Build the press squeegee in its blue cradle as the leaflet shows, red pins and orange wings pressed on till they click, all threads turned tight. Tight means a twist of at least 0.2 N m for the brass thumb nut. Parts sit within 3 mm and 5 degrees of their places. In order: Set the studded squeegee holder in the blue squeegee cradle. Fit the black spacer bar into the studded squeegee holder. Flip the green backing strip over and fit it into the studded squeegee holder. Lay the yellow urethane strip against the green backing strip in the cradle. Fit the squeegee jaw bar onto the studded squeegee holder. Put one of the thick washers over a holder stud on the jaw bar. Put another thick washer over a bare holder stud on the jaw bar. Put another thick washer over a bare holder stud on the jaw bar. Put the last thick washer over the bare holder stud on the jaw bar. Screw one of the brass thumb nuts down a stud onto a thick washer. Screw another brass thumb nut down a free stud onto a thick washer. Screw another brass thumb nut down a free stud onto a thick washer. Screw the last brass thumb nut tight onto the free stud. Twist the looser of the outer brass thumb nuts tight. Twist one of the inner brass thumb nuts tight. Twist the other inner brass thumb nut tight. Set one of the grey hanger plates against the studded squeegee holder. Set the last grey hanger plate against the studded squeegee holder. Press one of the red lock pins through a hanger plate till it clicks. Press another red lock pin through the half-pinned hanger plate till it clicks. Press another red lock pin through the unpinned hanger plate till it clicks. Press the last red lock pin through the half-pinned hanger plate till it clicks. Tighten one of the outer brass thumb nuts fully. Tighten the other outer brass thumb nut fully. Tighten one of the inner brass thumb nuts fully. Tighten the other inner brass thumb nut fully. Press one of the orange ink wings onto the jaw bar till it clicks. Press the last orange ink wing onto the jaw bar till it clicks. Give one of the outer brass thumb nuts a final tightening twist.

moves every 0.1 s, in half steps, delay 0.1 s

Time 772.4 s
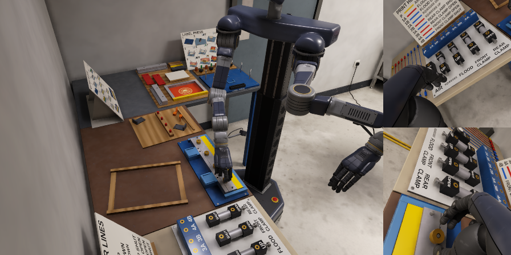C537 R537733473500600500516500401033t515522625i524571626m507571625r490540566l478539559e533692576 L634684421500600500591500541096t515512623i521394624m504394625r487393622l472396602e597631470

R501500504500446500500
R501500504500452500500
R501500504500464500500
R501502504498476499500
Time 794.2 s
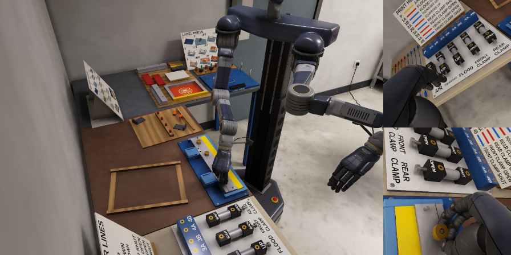C537 R536739473500600500472499404005t511537622i526564626m506550620r490543556l478542551e538693577 L633684421500600500591500541096t515512623i521394624m504394625r487393622l472396602e597631470

R511496500t513523489i496480492m500501501
R506496500t505508497i502491497m500499500
R503494503t500499500i504500500m500500499
R501494504t500498500i502502500m500502500
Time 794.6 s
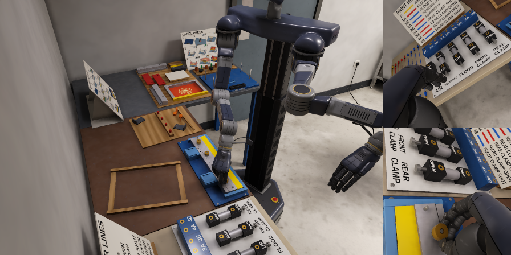C537 R536739473500600500472499404006t511536622i523565625m506550620r490543556l478542551e538693577 L634684421500600500591500541096t515512623i521394624m504394625r487393622l472396602e597631470

R501490504t500497500i502503500m500504500
R501486504t501496500i502503500m500505501
R501486504t503488501i501509499m500517503r500500503l501498502
R499488504t503488502i499505500m501520505r500499504l501498506
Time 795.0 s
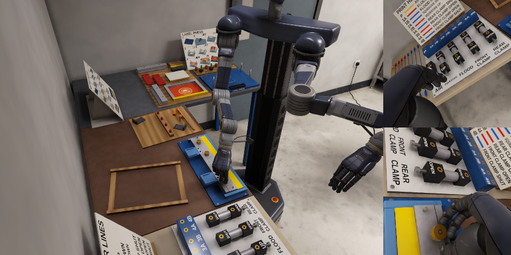C537 R536737473500600499473499404015t511532622i525569626m506555620r490543556l478542551e538693577 L634684421500600500591500542096t515512623i521394624m504394625r487393622l472396602e597631470

R499490504t503492502i498502500m501514504r500498507l500499504
R499488502r500499504l500499503
R499488502r500501503l500500502
Ri500499500r500500502
